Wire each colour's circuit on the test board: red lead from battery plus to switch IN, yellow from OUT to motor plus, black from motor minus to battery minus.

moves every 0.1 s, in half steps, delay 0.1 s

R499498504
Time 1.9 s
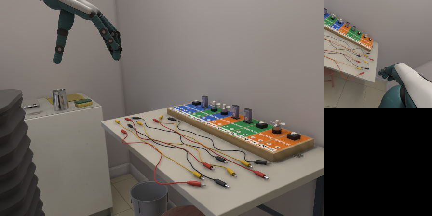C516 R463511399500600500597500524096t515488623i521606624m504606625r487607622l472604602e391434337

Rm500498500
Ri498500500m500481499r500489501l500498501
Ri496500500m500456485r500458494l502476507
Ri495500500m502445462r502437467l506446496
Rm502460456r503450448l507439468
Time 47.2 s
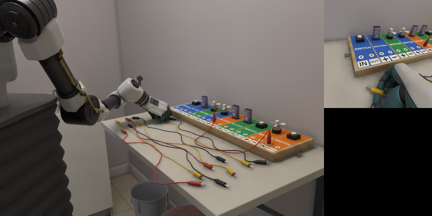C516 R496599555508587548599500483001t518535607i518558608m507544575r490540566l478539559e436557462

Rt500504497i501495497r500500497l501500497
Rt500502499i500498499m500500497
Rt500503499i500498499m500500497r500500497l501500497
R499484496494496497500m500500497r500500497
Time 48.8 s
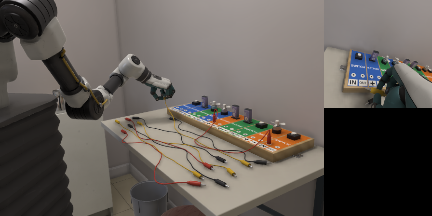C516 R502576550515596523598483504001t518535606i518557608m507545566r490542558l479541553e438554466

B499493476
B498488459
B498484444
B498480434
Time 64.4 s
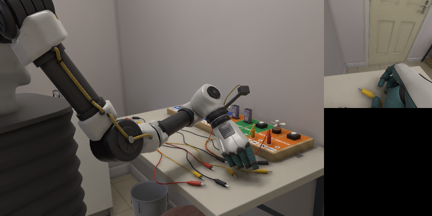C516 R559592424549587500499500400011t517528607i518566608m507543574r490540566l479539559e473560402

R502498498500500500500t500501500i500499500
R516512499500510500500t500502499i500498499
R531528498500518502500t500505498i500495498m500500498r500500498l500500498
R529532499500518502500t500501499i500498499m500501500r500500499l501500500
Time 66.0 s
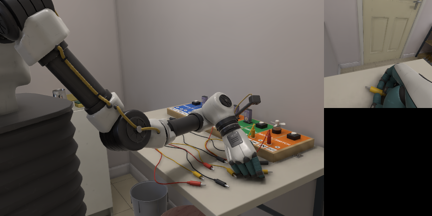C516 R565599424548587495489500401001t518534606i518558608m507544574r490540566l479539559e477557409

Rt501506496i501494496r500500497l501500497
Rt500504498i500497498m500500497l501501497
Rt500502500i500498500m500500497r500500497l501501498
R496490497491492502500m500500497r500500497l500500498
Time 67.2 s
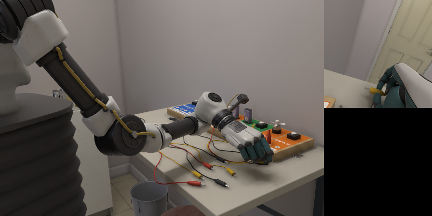C516 R567586422541587473540456419001t518535606i519557608m507545564r490541558l478541552e474559406

R516448513456456516500m500500499r500501499
R517454518456456516500r500501499
R518460524457456514500t500505498i500495497
R521468530457456514500t501506498i501494497r500501499l500501499
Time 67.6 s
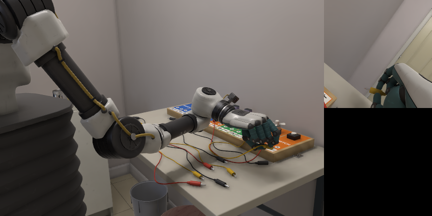C516 R570579424541583462562444445001t518535606i519557608m507545563r490542557l478541552e474559404

R523474537457456514500t501505498i501495497
R525478541456454516500t501506497
R524482543457454514500t500505498m500500499
R526482544457456514500t501506497
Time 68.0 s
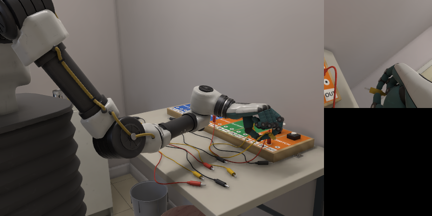C516 R575574431546575451579441484001t518535606i519556608m507545563r490543556l478542551e474559404

R526482546459456514500t501507497i501494497
R524484545458456516500t501506497
R523490541459456514500t501507497
R520500534457456514500
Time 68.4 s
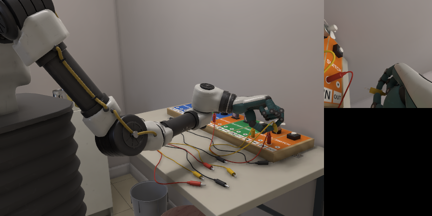C516 R581571439554565446584451524001t518535606i519556608m507545562r490543556l478542551e476558406

R517508526457456514500
R512516521458456516500
R509520516458456516500
R508524514461456515500i501492496
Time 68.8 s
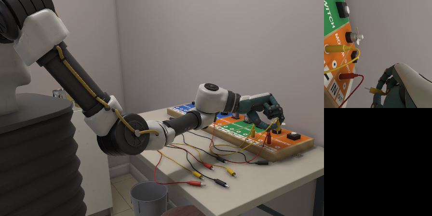C516 R585573445563555446576471559000t518535606i519556608m507545562r490543556l478542551e476558404

R506526511463462511500
R504528509472470509500
R503528507480478508500i500493497
R501522504489486506500t500504498i500496498
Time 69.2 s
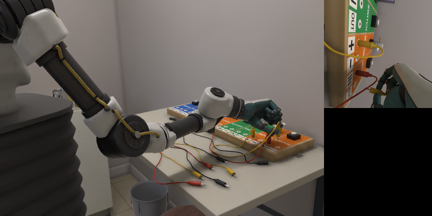C516 R587580447572548450559494580000t518535606i519556608m507545562r490543556l478542551e477558402

Rm500500501l501499501
Rm500500502r500500501
Rl501499502
Rm500500502r500499502
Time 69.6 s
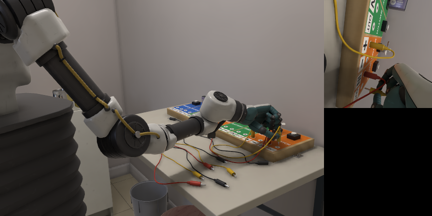C516 R587581447573548451557496582001t517535606i519556608m507545564r490542558l479541552e477558402

hold
R496502501500502498500
R495506503
R495510503
R498506502
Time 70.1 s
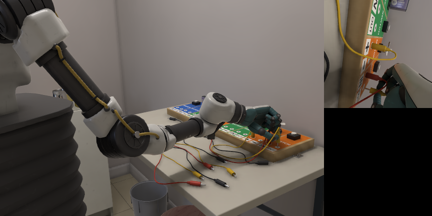C516 R587583448573548451558496582001t517535606i519556608m507545565r490542558l479541553e476558403

hold
hold
hold
R498500500t501506498i501494497
R498502500t501509496i502491495r499501499
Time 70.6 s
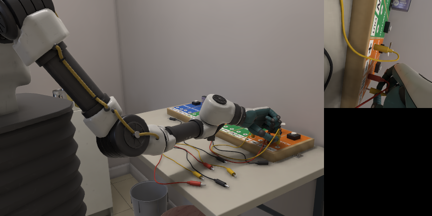C516 R587584448573548451558496582001t517535606i519556608m507545565r490542558l479541553e476558403

Rt501510496m500500499l500500499
Rt501510495m500500498r500501498l500501499
Rt502512494i502489493l500501499
Rt502514493i502487492
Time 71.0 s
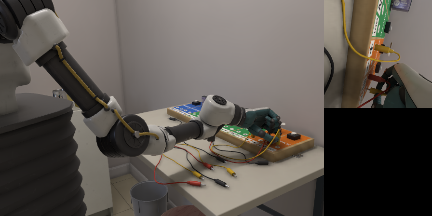C516 R587584448573548451558496582000t517535606i521556608m507545563r490543557l478542552e476558403

Rt502515491i501485490l500500499
Rt503517490i501483489
R496496499t502513493i502487492m500500499r499501499
Rt502509495i502490494
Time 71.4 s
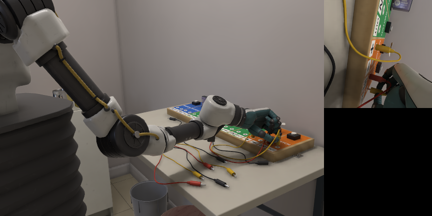C516 R587584448573548451558496582000t517536606i519556608m507545563r490543556l478542551e476558403

R498502502
R498506500
R496510499t502511494i501489493
R496510499t502513493i501487492
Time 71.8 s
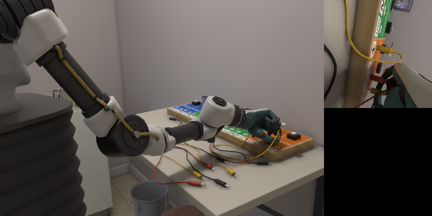C516 R587585448573548451558496582000t516536606i519556608m507545562r489544556l478542551e476558403

R496512499t503515492i503485491
R498514500t503517490i503484489
R496516497t504519489i502482487
R498518498t505520488i504481487
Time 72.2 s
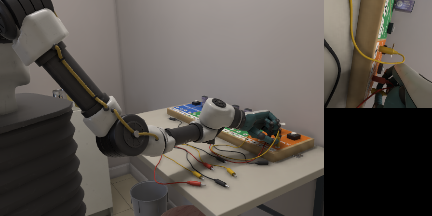C516 R587587448573547451558495582000t515536606i519556608m507545562r489544556l478542551e476558404

R498520500
R498518500
hold
R500498502
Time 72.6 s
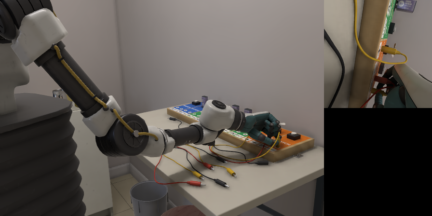C516 R587587448573547451558495582000t515536606i518556608m507545562r489544556l478542551e476558404

R498498500
R498498500498500500500
R498500502
hold
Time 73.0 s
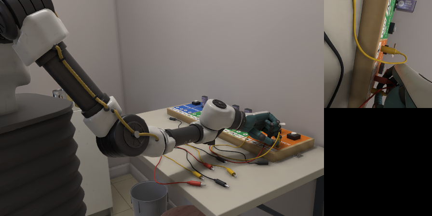C516 R587587448573547451558496582000t515536606i518556608m507545562r489544556l478542551e476558403

hold
R496496499t505518489i504482488m500500501r500499500
R496492501t503510494i502491493m500499504r501498503l500499501
R491478504500500502500t502499499i500503498m499499509r501496505l501498506
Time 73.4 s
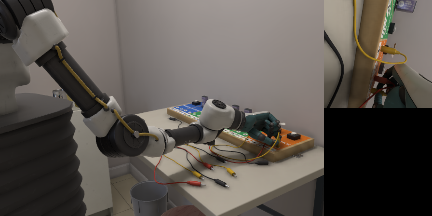C516 R587587448573547451558496582000t516536606i518556608m507544565r490542558l478541552e476558403

R484460507502498502500t501493502i499509500m499500508r500498508l501498505
R477444504503496507500t501491502i499510500m500500508r500499507
R471444494504492511500m500499503r500501504l500500502
R462460476506486520500t500498499i500502500m500500502r500500502
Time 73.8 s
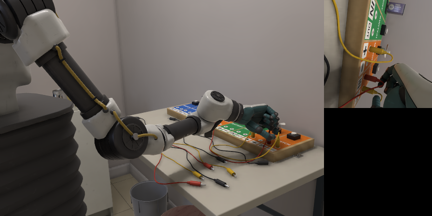C516 R583578448572552455555497584012t518527608i518566608m506543573r490540565l478540557e475559400

R454482463510482524500l500500502
R446514451511478529500i500499500
R448540451512478531500l500500502
R457556459512478531500
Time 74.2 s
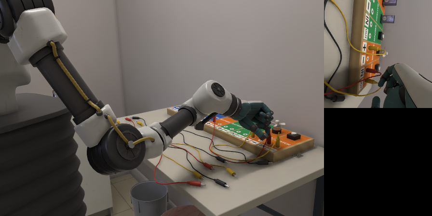C516 R574581441567566467544500590012t517528606i518566608m506544574r490540566l478540559e475558381

R471556472510480531500
R484538487506486520500
hold
Rl501499500
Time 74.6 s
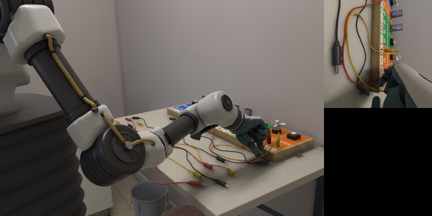C516 R570590437560576477535500594011t517528606i518566608m506544574r490540566l478540559e476555371

hold
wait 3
R500498500
hold
hold
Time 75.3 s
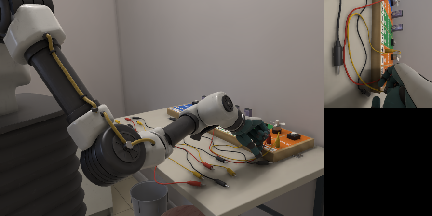C516 R570590437560576477535500594011t517528606i518566608m506544574r490540566l479539559e476555372

hold
R500510498500480500500t500502499i500498499
R501520494502460502500t501507498i501494498m500500498r500501498l500501498
R504528489502454502500t500503499i500497499m500499500r500501500l500501500
R504524491502462500500t500507498i501493498m500500498r500501498l500500498
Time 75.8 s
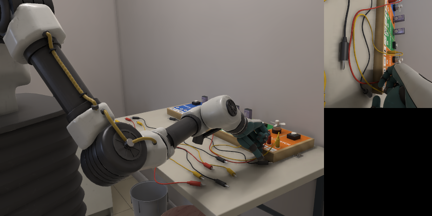C516 R571593437563577487520500598006t518532605i518562607m506544573r490540565l479539558e479550366

R501522496500478500500t500499500i500499500m500500501r500500501l500500501
R498518500500490500500t500497502i500502502
R496510501i499504502m500500502
hold
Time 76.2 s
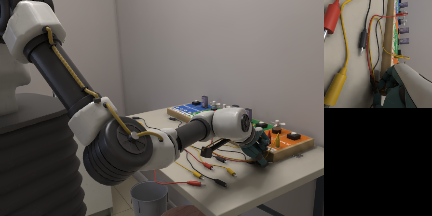C516 R572597436564577496506500600006t518532606i518562607m506543573r490540565l479539559e480549364

hold
Ri500501500
hold
Rt500505500i501495500
R500498502
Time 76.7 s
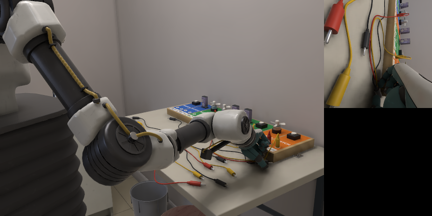C516 R571598436564577496506500600004t518533607i518562608m506543574r490540566l479540559e480549364

hold
R498500502i500495500
Rt500497499i500499499
Rt500501498i500496498m500500499r500500499l500500499
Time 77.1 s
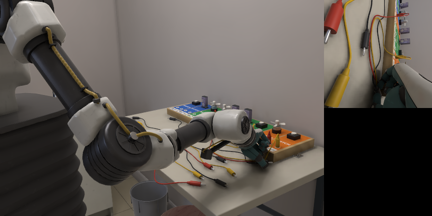C516 R572598437564577496506500600002t518534607i518558608m506543574r490540566l479540559e480549365

Rt500505497i501493497m500500497r500500497l500500497
Rt501508497i502492497l501500497
R498498500m500500497r500500497
R498498498i501492496m500500497r500500497l501501498
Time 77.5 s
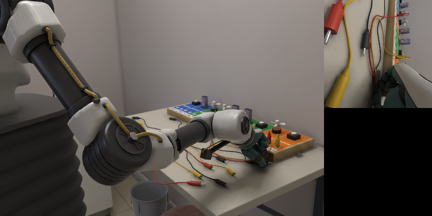C516 R572598437564577496506500600001t518535606i519557608m506543571r490540563l479540556e480549365

R502496492500496500500m500500497l500500498
R502492488500492500500t501507496i501492496m500500497r500500497l500500498
R505494485500490500500m500500497l500500498
R502498488500492498500t500506497i501494497m500500497r500501497l500501498
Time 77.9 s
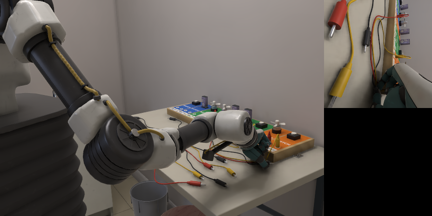C516 R572597435564577499502500600001t518534606i519557608m506543567r490540559l479540554e481547362

R502502492t500504498i501496498m500500497l500501498
R498500498m500501498
Rr499501500
Ri501495498
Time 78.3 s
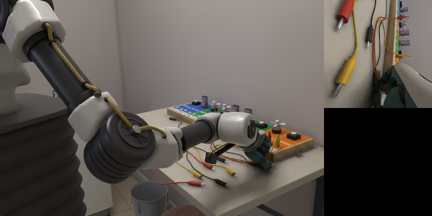C516 R573598434564577500500499600001t518534606i519557608m506544564r490541557l478541552e482546361

Rr499501499
Ri500496498m500500501r500501500l500500501
R498498500t500500499i500501499m500500504r500500502l501499502
R498492500502504500500t500495500i499507500m500500506r500498507l501499505
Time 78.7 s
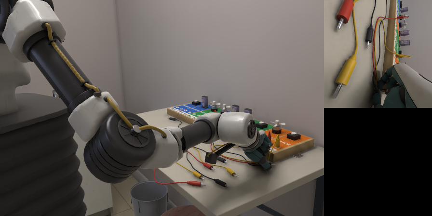C516 R573598434564577500500499600001t518534606i518557608m506544565r490542558l478541553e482546361

R498480502508512502500t500494501i499508500m500500505r500499504l500499504
R498472502518524503500t500494501i499507500m500500506
R498472502528538503500t499498500m500500505r500500502l500500502
R498478500534548504500i500501500
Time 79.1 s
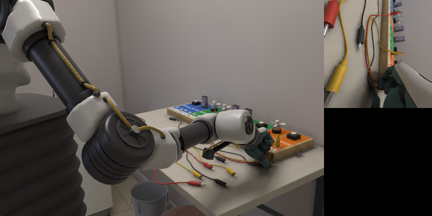C516 R573594433562578499515490598012t518528606i517566608m506544573r490541563l478540557e480546359

R498482502538554505500m500500501r500500502
R498482502538554505500r500500502l500500501
R498486500538554505500
R498484500540558506500l501500501
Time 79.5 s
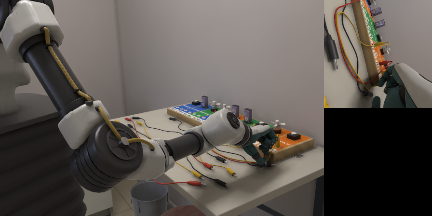C516 R572591433558581497552466579012t517528606i518566608m506544574r490541566l478540559e475551361

R498486500546566507500
R498486500549572507500
R498488500554576506500
R496490499556582507500
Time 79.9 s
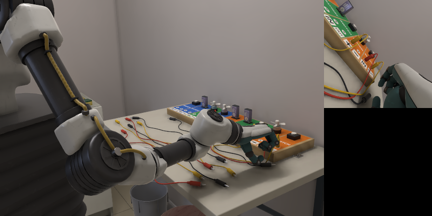C516 R572590433553585498579452539011t517528606i518566608m506544574r490541566l479540559e470556368

R494494501558586505500
R491496502556588505500
R487500502553588502500
R485502501551590502500
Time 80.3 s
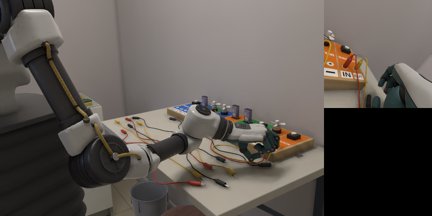C516 R570589433550587501583452472011t517528606i518566608m506544574r490541566l479540559e467562384

R484504501551590502500
R484504501551590502500
R484504501551590502500
R485504501551590502500
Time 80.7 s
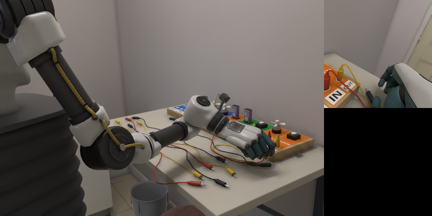C516 R567591433550587500543476413011t517528606i518566608m506544574r490541566l479540559e469562402

R485502501551590502500
R485502501544580502500
R489500502528552501500
hold
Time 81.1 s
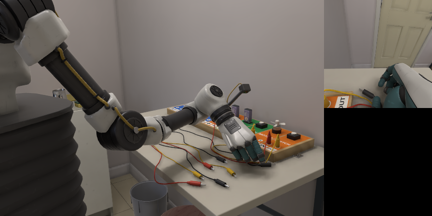C516 R565592433549587500502499400011t517528606i518566608m506544574r490541566l479540559e476556413

hold
hold
hold
R516512499500504502500t501502500i500498500
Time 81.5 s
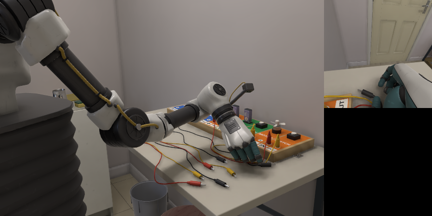C516 R565592433549587500500500400011t517528606i518566608m506544574r490541566l479540559e476556413

R531526500500508502500
R529532499t501504499i501496499m500500498r500500498l500500499
R514526501t500501500i500499500m500499500r500499500l500499500
R502514500t500503499i500496499m500500499r500500499l500500499
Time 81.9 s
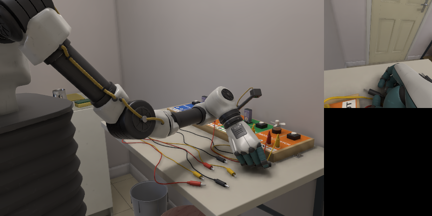C516 R571598433548588498496500400007t518531606i518563607m506543573r490540565l479539559e480552417

Rt500499500i500499500m500500501r500500501l500500501
Rt500499501i500501501
R496496499
hold
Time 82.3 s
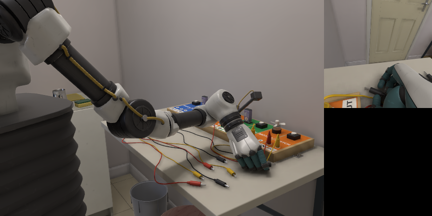C516 R570599433548588498497500400007t518531606i518563608m506544574r490540566l478539559e480552418

Rt500504500i501495500
R498500500t500505500
Ri500495500
R498500500i500495500
Rt500498500i500498499
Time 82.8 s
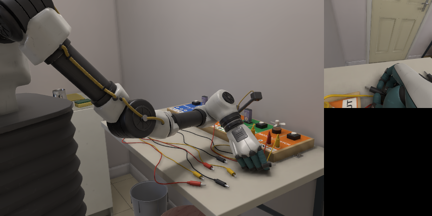C516 R570599433548587498497500400001t518535606i518559608m506544574r490540566l478539559e480552418

Rt500502498i501495497m500500498r500500498l501500499
Rt500506497i501492496m500500497r500500497l501500497
Rt500507497i501492496m500500497
Rm500500497r500500497l501500497
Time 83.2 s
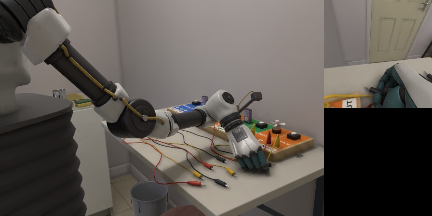C516 R570599433548588498497500400000t518535606i519556608m507544571r490540563l479539557e480552418

Rt500507497m500500497r500500497
R496494497493494503500m500500497l500500498
R497484493478478508500m500500497r500500497l500500498
R500472492463464511500m500500497l500500498
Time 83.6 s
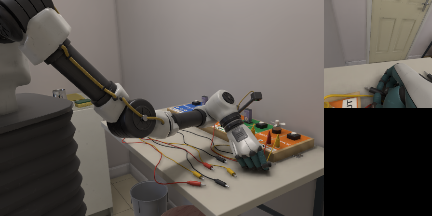C516 R570599433547588497499497400000t518535606i519556608m507544568r490540561l479539555e480552418

R501462494457458512500i501493497m500500497r500501497l500501498
R500456498457456512500m500500497l500501498
R500452502457458512500m500501498r500501498
R503446507457458512500
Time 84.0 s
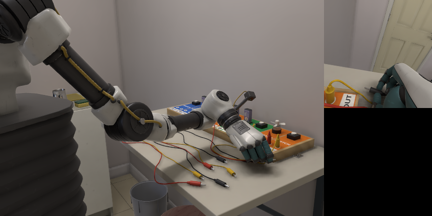C516 R571592431542590485528472408000t518535606i518556608m507544564r490541558l479540552e477555416

R504444509457458514500t500506497m500501499r500501499l500501499
R504446513457456514500
R503448517457456512500
R502456523457458512500r499501499
